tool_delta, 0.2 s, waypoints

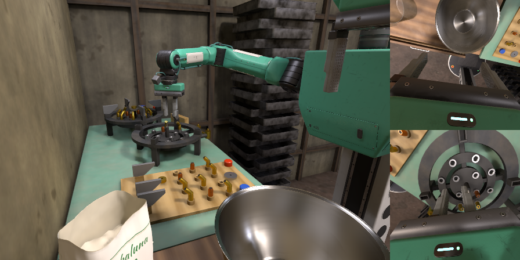R -102 227 889, 0 100 1, -97 -1 23, 27. L 227 43 282, 0 100 0, -40 0 92, 110. Base. Camera 420, 0 32 95, 100 0 0

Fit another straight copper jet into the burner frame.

R532470514500500500506 L500500500 B500500500
